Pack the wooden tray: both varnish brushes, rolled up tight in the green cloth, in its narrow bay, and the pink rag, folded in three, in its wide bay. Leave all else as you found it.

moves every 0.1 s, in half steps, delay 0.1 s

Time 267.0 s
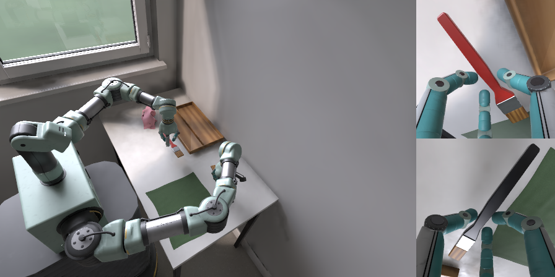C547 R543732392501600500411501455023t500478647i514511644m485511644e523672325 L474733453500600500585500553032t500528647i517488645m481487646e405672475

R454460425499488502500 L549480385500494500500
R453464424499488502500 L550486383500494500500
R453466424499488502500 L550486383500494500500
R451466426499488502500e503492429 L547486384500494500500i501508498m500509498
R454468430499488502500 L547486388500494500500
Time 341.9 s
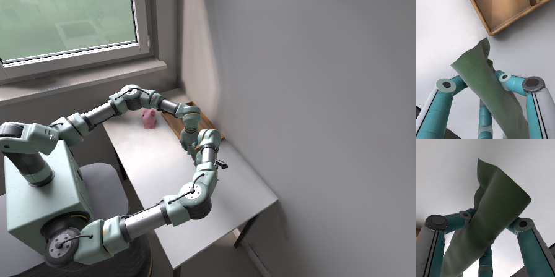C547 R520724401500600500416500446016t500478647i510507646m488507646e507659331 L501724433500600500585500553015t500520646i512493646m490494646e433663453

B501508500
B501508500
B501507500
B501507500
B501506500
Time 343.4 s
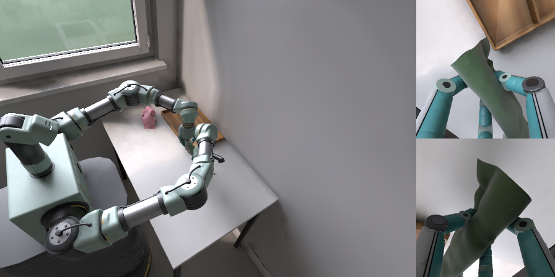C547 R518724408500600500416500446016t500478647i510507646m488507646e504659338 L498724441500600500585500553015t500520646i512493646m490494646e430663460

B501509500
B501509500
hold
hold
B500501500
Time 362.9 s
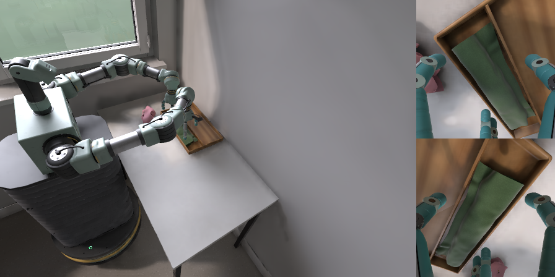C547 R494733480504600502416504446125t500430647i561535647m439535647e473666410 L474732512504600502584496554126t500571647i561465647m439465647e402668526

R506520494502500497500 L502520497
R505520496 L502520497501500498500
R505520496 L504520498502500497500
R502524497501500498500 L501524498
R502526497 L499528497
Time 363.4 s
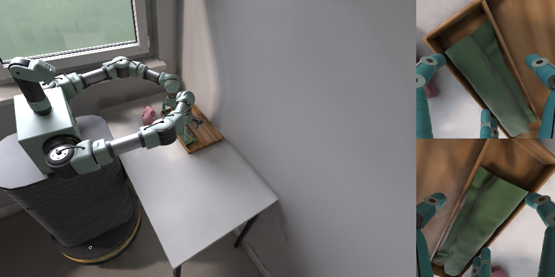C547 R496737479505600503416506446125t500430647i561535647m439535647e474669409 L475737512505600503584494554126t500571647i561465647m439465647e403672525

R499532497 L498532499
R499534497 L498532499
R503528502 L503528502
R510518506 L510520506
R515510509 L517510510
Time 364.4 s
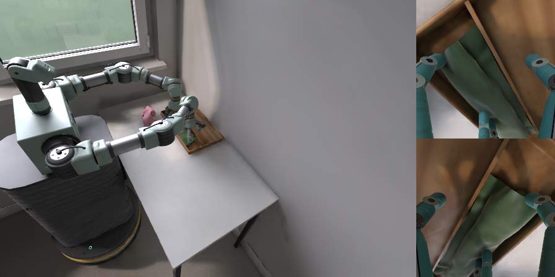C547 R501745482504600504416506445128t500429647i561535647m437540645e472675414 L479745515506600502584494554128t500571647i561465647m437460645e406677522

R484452488m503492502 L486454489m503508502
R479428485t500503500i498499500m505495501 L479428485t500496500i497501500m505504501
R469410479t500511500i491495500m511495500 L470408480t500489500i491505500m510504500
R460406473 L459406475i491505500
R460418473t500509499i491495499m510497499 L459420475t500492500i491505500m509503499
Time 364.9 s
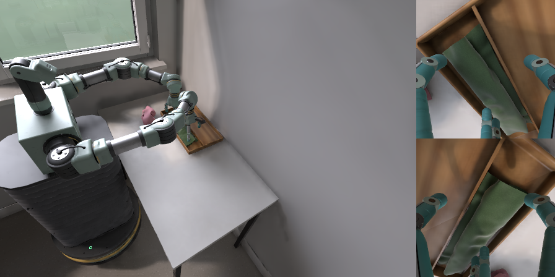C547 R498735480506600504416507446117t500433647i558534647m442531647e473668411 L477735513506600504584493554118t500567647i558466647m442468648e404670524

R469438479t500505500i491495500m510496500 L466438479t500495500i491505500m509504500
R480464488t500504500i490494500m510495500 L480464488t500496500i491505500m510505500
R490484494t500505500i490494500m510494500 L490482494t500495500i491506500m510506500
Rt500507500i490494500m510494500 Lt500493500i490506500m510505500
Rt500508500i490494500m510494500 Lt500492500i490506500m510506500
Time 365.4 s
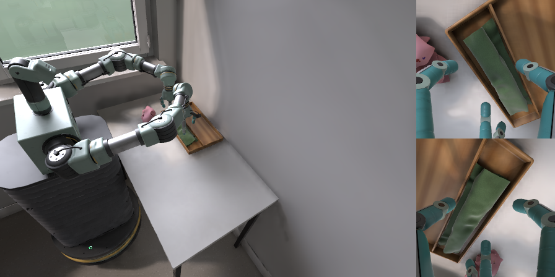C547 R493723476506600504416507446088t500444647i544525647m458525647e474659405 L471723510506600504584493554090t500556647i545474647m456475647e400662527

Rt500508500i490494500m510494500 Lt500492500i490506500m511506500
Rt500511500i490494500m505497500 Lt500491500i489506500m511506500
Rt500512500i495497500m505497500 Lt500488500i489506500m511507500
Rt500512500i496498500 Lt500488500i489506500m511507500
Rt500502500i495497499m506497499 Lt500488500i489506500m507504500
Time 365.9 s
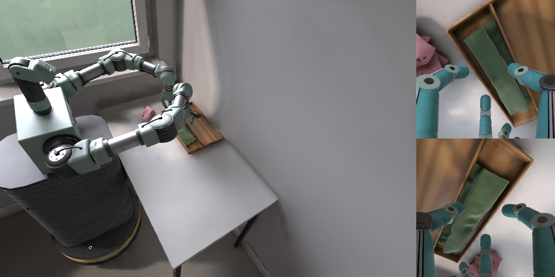C547 R492723476506600504416507446059t500459647i530517647m469518647e474659405 L471723510506600504584493554058t500543647i530483647m471483647e400662527

Rt500504498i491495497m509495497 Lt500487500i494503500m506503500
Rt500502499i498499499m502499499 Lt500487499i495503499m504502499
Rt500507499i497498499m503498499 Lt500497499i495503498m506503498
Rt500499501i503502501m496502501 Lt500496498i491505496m509505496
Rt500500501i504502501m496502501 Lt500499500i499501500m501501500 B500498500
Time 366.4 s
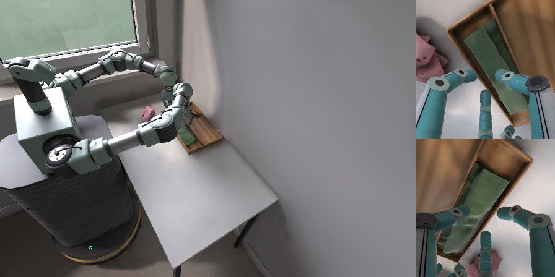C547 R493723476506600504416507446044t500467646i525514645m476514645e474659405 L471723510506600504584493554030t500525646i519489646m481489646e400662527

Rt500499501 Lt500495499i497502499m503502499 B500489500
Lt500494499i495503498m505503498 B500475501
Lt500500501i503498501m497498501 B500461501
Lt500501502i505497502m495497502 B499450501
B499441500
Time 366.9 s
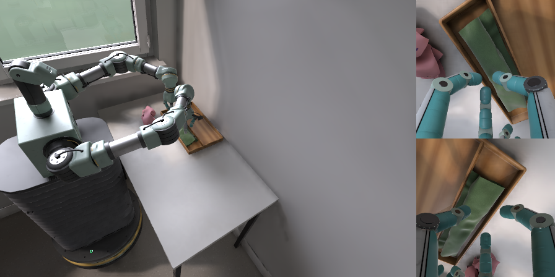C547 R496723470506600503416507445049t500467647i528516646m472516646e479659398 L475723504506600503584493554017t500520645i513493644m487493644e404662520

B499435501
B499433501
B499435502
B499440501
B500448501
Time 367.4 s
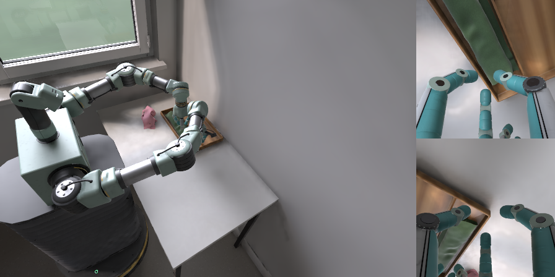C547 R513723442506600504417507445049t500467647i528516646m472516646e494659371 L491723475506600504584493555028t500522647i519489647m481489646e419662493

B500458501
B500471501
B499486500
R492496505
hold
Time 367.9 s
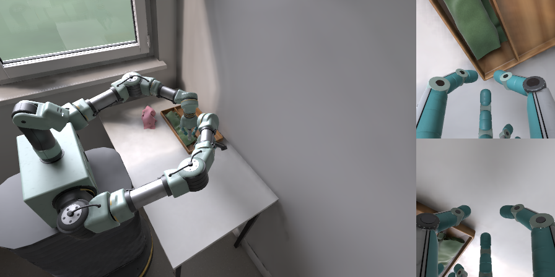C547 R523723426505600504417507445049t500467647i528516646m472516646e504659355 L501723459505600504583493555028t500522647i519489647m481489646e428662477

hold
hold
hold
hold
hold
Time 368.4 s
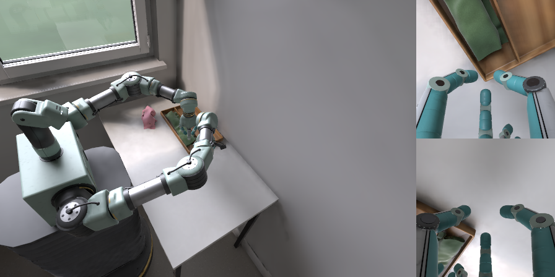C547 R522723427506600504417507445049t500467647i528516646m472516646e504659355 L500723460506600504583493555028t500522647i519489647m481489646e429662477

hold
hold
hold
hold
L485498509500506500500
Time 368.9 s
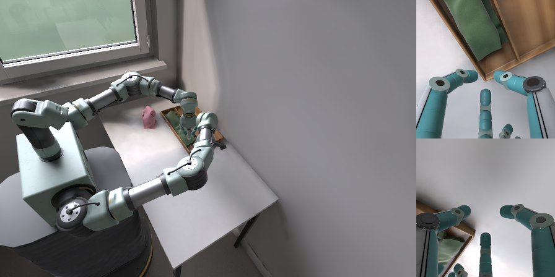C547 R522723427506600504417507445049t500467647i528516646m472516646e504659355 L500723460506600504583493555028t500522647i519489647m481489646e429662477

L469498523500514500500
L446498547500526500500
L425498565501536503500
L410500579501544503500
L402500583501548503500
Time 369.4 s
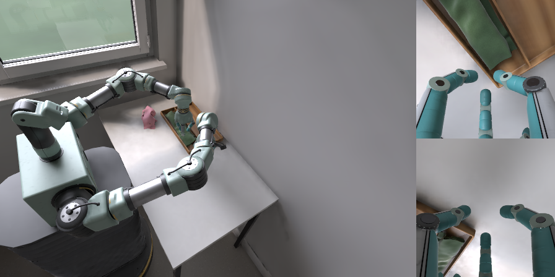C547 R522723427506600504417507445049t500467647i528516646m472516646e504659355 L491723468506600503591494541028t500522647i519489647m481489646e421662483

L401500585501550503500
L401500585500550504500
L401500585500550504500
L401500585500550504500
L402500583501552503500
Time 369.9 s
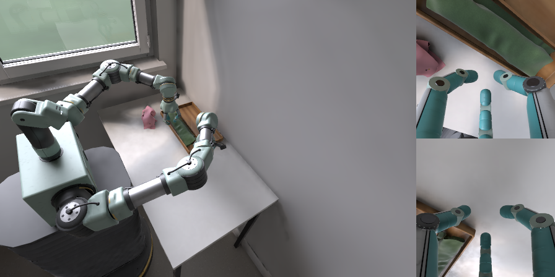C547 R522723427506600504417507445049t500467647i528516646m472516646e504659355 L470724487504600501600495505028t500522647i519489647m481489646e400660496

L402500583501552503500
L402500583501550503500
L403498586502550504500
L403498586502550504500
L403498586502550504500
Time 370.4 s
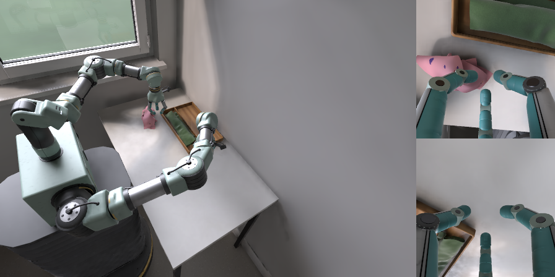C547 R522723427506600504417507445049t500467647i528516646m472516646e504659355 L449725506503600500595497467028t500522647i519489647m481489646e379660502

L401500585500550504500
L403504582500550504500
L416520573501546503500
L430540558501536503500
L457552537502522501500
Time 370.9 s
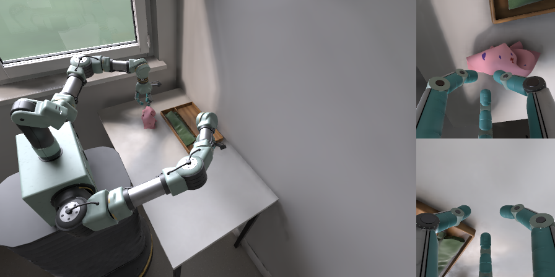C547 R522723427506600504417507445049t500467647i528516646m472516646e504659355 L429727524501600500577499436028t500522647i519489647m481489646e362662503

L479550515
L495532501502504501500
hold
L499500497
hold
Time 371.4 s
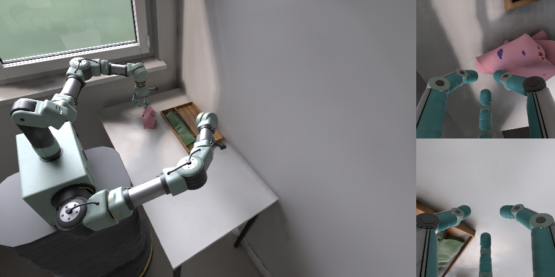C547 R522723427506600503417507445049t500467647i528516646m472516646e504659355 L425735527500600500572500431028t500522647i519489647m481489646e359666504

hold
L501510498
L504522500
L506538501
L505542503
L502542501
